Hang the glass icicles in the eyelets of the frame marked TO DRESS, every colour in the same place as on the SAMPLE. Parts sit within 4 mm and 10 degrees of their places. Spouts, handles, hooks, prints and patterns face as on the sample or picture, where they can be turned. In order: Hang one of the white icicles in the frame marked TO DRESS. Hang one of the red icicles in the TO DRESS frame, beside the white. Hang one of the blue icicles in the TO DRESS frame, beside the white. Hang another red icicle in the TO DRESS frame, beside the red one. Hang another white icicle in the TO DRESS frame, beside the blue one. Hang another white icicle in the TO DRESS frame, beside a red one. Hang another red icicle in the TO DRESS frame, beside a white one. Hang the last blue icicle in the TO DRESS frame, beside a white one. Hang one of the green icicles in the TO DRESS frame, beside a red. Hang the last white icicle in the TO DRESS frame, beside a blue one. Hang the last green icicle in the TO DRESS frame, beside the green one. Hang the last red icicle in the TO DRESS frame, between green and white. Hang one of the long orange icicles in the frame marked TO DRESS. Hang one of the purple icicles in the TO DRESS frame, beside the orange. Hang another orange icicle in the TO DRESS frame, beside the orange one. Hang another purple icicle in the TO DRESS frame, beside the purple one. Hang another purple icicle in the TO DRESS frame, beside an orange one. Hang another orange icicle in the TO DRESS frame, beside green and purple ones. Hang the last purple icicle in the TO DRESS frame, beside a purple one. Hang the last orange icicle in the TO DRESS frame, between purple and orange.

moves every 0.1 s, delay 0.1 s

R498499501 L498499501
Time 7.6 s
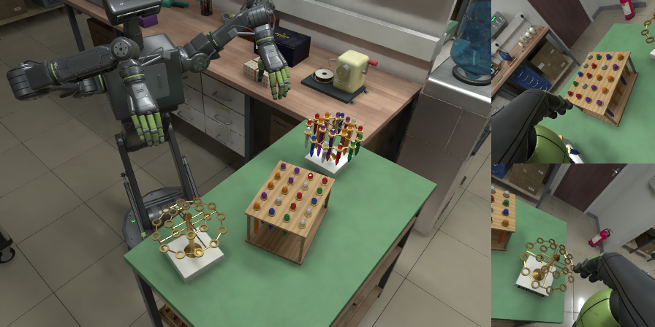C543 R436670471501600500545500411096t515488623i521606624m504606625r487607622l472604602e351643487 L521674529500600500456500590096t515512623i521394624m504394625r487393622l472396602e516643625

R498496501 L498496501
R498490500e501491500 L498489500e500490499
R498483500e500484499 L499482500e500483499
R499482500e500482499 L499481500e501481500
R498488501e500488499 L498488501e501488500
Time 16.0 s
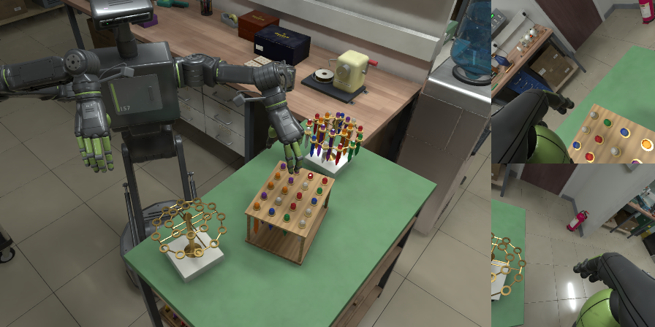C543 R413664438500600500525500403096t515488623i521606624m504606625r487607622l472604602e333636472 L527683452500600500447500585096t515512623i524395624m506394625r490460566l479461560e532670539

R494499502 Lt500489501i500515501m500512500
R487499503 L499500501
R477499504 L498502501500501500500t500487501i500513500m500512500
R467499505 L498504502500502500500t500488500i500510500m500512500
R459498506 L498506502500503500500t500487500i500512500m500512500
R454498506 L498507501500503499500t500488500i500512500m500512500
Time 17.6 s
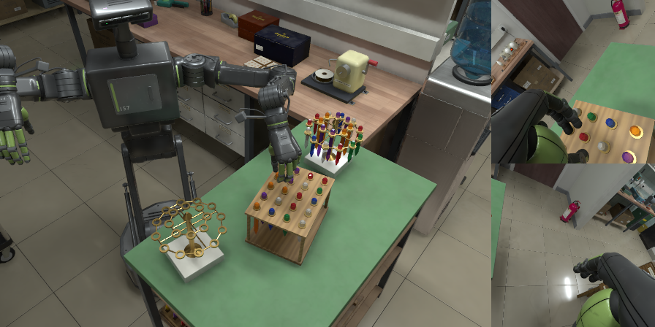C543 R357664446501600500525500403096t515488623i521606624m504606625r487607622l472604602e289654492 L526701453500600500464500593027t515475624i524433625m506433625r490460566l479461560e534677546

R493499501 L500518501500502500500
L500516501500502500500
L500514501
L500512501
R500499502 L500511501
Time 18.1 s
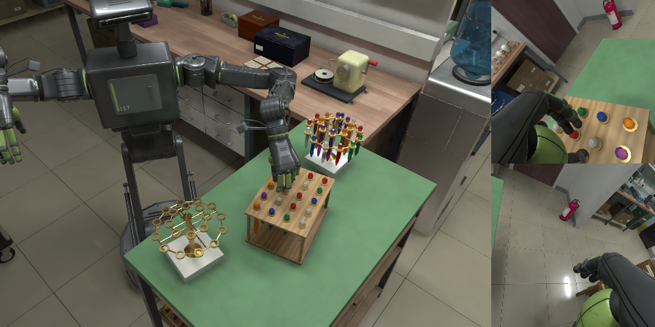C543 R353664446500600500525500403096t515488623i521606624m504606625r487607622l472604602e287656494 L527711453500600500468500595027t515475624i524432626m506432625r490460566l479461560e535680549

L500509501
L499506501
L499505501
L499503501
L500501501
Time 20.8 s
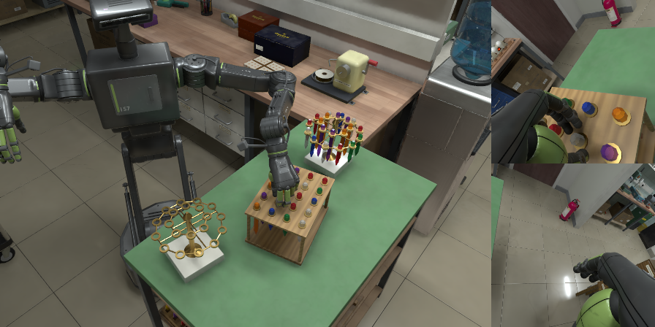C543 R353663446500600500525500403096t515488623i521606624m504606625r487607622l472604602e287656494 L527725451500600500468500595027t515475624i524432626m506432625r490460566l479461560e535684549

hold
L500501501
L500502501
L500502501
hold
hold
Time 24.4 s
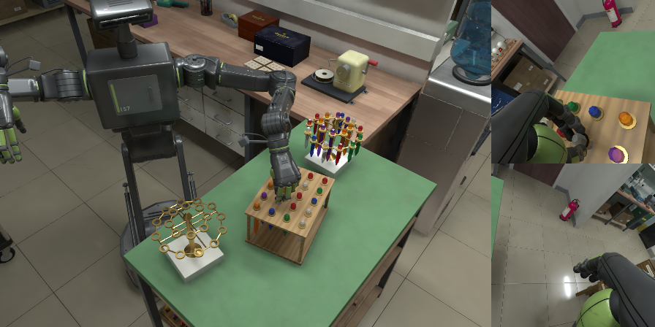C543 R353663446500600500525500403096t515488623i521606624m504606625r487607622l472604602e287656494 L528718451500600500468500595010t515468625i524443626m506443625r490459561l479460556e535682548

L493453501500498500500t501493498r500499499e498485489
Re500498500 L485462502500495500500r500499498e497486488
L477472502500493500500l500500499e496489486
L467486501500490500500e495493483
L459492501500488500500
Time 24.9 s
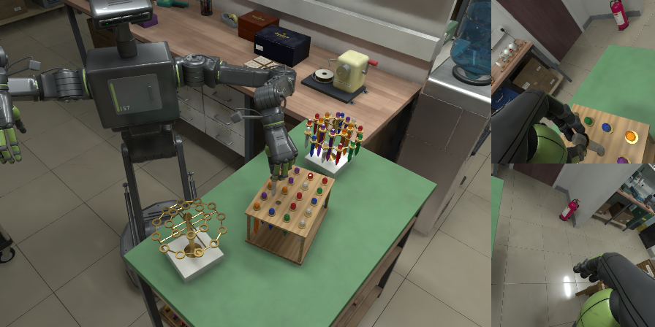C543 R353664446500600500525500403096t515488623i521606624m504606625r487607622l472604602e287656495 L522698451500600500462500592010t515468624i524443626m506443625r490458560l478460554e533676543

L452497502500486500500
L449499502500484500500
L448499501500483500500
L447499501501483500500e478488459
L447499501501484500500e475474463
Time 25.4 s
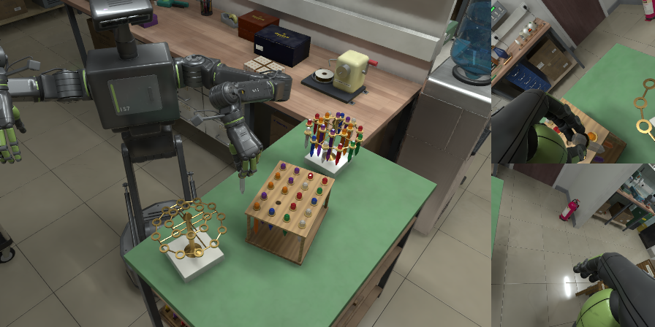C543 R353663446500600500525500403096t515488623i521606624m504606625r487607622l472604602e287656494 L497696452500600499438501579010t515468624i524443626m506443625r490458559l478460554e527673528

L449499502500484500500e473469467
L455501503500485500500e471470471
L462502502500488500500e473475476
L472506501500490500500e477481482
L480508501500493501500e483486488
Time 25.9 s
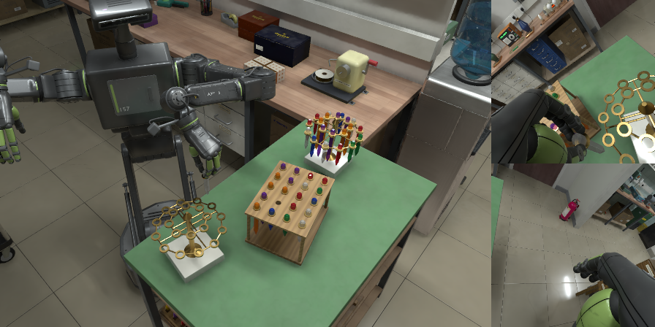C543 R352664446500600500525500403096t515488623i521606624m504606625r487607622l472604602e287656495 L471697452501600500419501559010t515468624i524443626m506443625r490458559l478460554e513659511

L490507501500496501500e490490494
L497503501e496493499
L500501502
hold
hold
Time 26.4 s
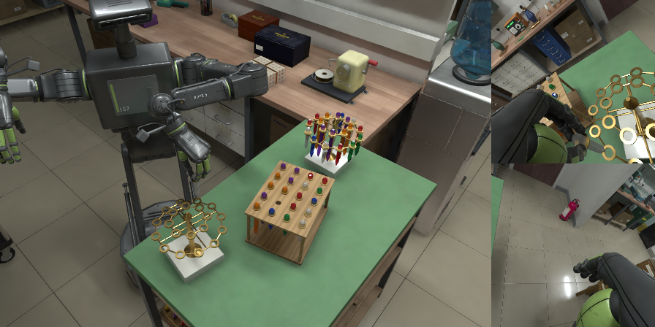C543 R353664446500600500525500403096t515488623i521606624m504606625r487607622l472604602e287656495 L465700452500600500415500553010t515468624i524443626m506443625r490458559l478460554e508654508

hold
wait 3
L502500502
hold
hold
hold
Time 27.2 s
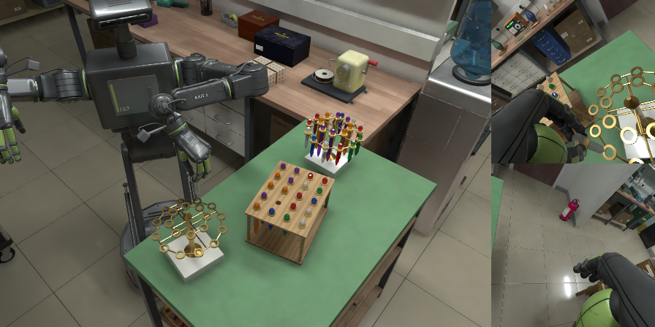C543 R353664446500600500525500403096t515488623i521606624m504606625r487607622l472604602e287656495 L465700452500600500416500553010t515468624i524443626m506443625r490458559l478460554e508654508

L500500501
L500501501e498496500
L500503501e497492501
L500504501e498493501
L500505501e498496500
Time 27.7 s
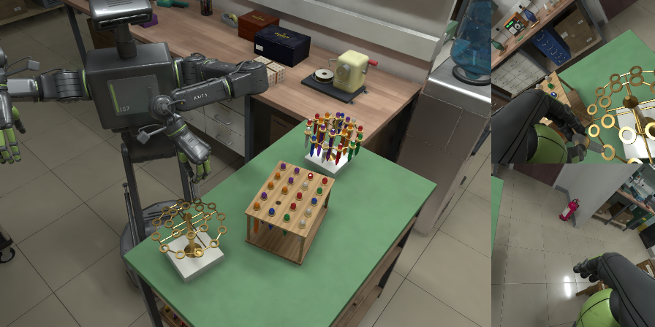C543 R353664446500600500525500403096t515488623i521606624m504606625r487607622l472604602e287656495 L465702452500600500415500553010t515468624i524443626m506443625r490458559l478460554e508652509

L500507501e498497500
L500509501e498497500
L500510501i499506498e498498499
L501513502e499502498
L501518502
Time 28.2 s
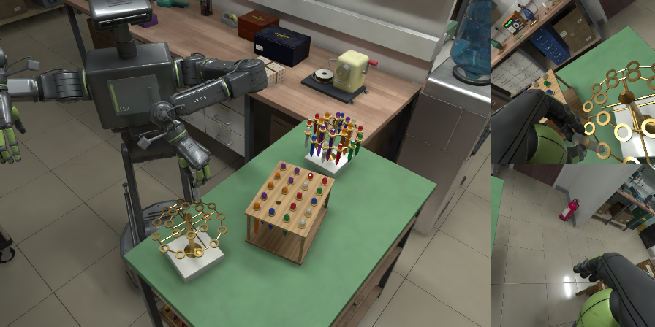C543 R353663446500600500525500403096t515488623i521606624m504606625r487607622l472604602e287656495 L465707452500600500416500554010t515468624i525443626m506443625r490458559l478460554e507650509

L501525502
L500528502
L500526502
L500522502
L500515502
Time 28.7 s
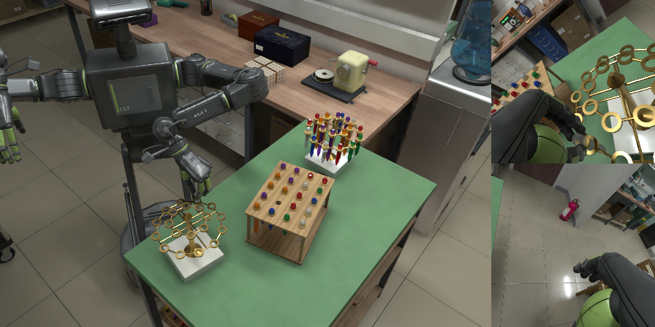C543 R353664446500600500525500403096t515488623i521606624m504606625r487607622l472604602e287656495 L464721452500600500416500554010t515468624i525443626m506443625r490458559l478460554e507657506

L501509502t501495499i498504499m500501500
Lt500498500i499502500
Lt500501500i500499500m500499500
Lt500503500i501497500m500496500
L501501501t500505500i500495500m500494500
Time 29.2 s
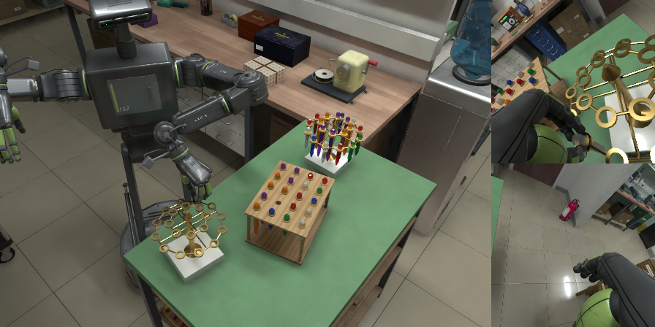C543 R352664446500600500525500403096t515488623i521606624m504606625r487607622l472604602e287656495 L464724452500600500416500554012t514469625i524442626m506443625r490458559l478460554e507659506

Lt501506499i500490499m500492500r500500502l500500502
Lt501502500i499494499r500500503l501501504
Lt500499500r500499504
Lt500498500r500500502l501501503
Lr500500502
Ll500500502
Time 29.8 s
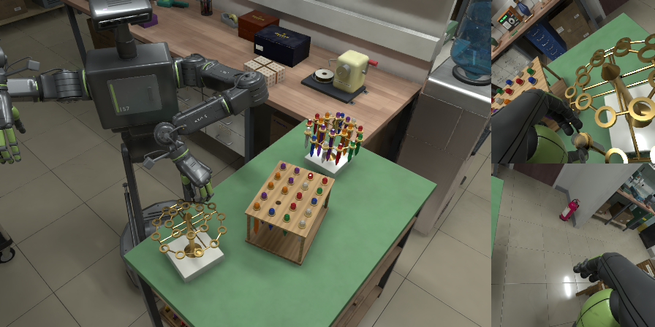C543 R353664446500600500525500403096t515488623i521606624m504606625r487607622l472604602e287656495 L464724452500600500416500554023t515472624i524434625m506434625r490458563l479461558e507660505

Lr500500502l500500501
Lr500501501
L501497501r500501501
L501491501
L502484502r500501501e501490504
L508479501500502500500e505488509
L516479500500504500500e511491514
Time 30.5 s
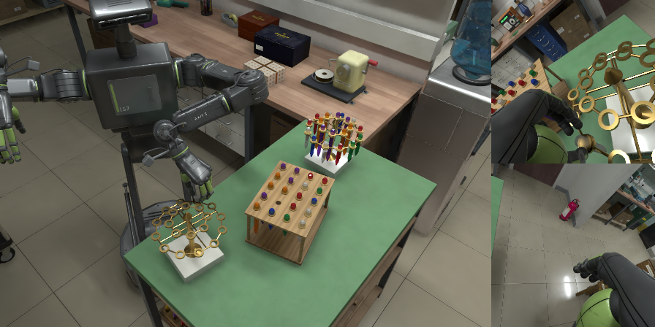C543 R353664446500600500525500403096t515488623i521606624m504606625r487607622l472604602e287656495 L465721452500600500416500554023t515472624i524434625m506434625r490459565l478461559e507657506

L530486499500507500500e521498522
L542494498500510500500e528503530
L551499497500512501500e532507537
L555500497499514501500e531509541
L556499497499514500500
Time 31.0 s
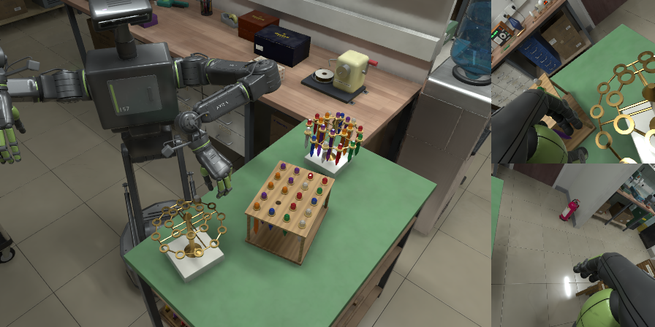C543 R353664446500600500525500403096t515488623i521606624m504606625r487607622l472604602e288656494 L482715451500600501424500566023t515472624i524434625m506434625r490460566l478461559e519657520

L555499497500514499500
L555499496500515500500
L556499496499515500500
L555500496499514500500
L555502496500514500500e507508519
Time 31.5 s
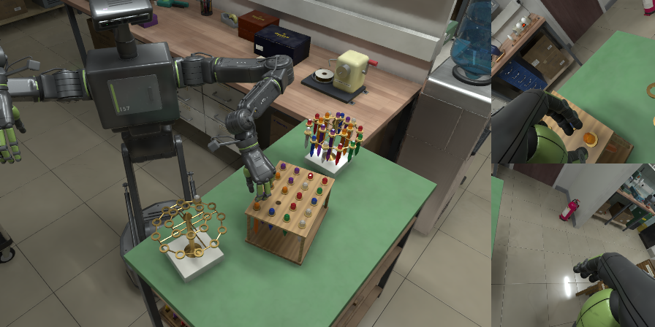C543 R353664446500600500525500403096t515488623i521606624m504606625r487607622l472604602e287656495 L512715448500600500445500583023t515472624i524434625m506434625r490460566l478461559e531664539

L550505497500513499500e504506512
L543507497499511499500e502505507
L530506498499508499500e501505501
L518502499499505499500
L507501501
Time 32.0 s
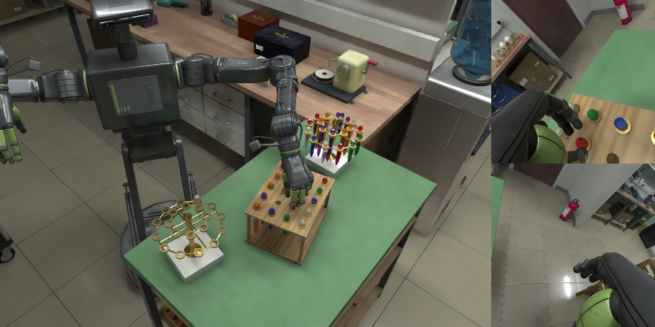C543 R353664446500600500525500403096t515488623i521606624m504606625r487607622l472604602e288656494 L537719445500600500464500593023t515472624i524434625m506434625r490460566l478461559e533667545

L501500502500501500500
L499498501
hold
hold
L498503500
